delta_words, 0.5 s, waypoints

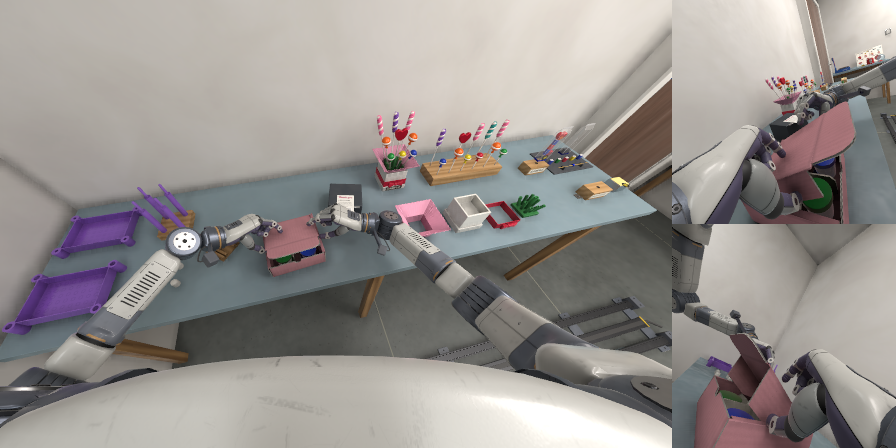R -59 568 391, -87 50 -6, -50 -86 13, 32, tips 15 14 124, 15 79 126, 6 44 74, -10 40 66, -21 40 59. L -189 570 356, 54 84 8, -53 42 -74, 34, tips 15 -12 124, 15 -80 125, 7 -44 75, -10 -40 66, -22 -39 59. Base. Head 0 54. Camera 669, 0 81 59, 100 0 0

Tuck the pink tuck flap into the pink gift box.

R down 3 tipaway 0 open 11t498489500i500500500m500500500r500500500l500500500 L right 3 down 10 away 1 tipaway 1 ccw 1 close 4t501496500m500500500r500499500l500500500 B500500500 E501500
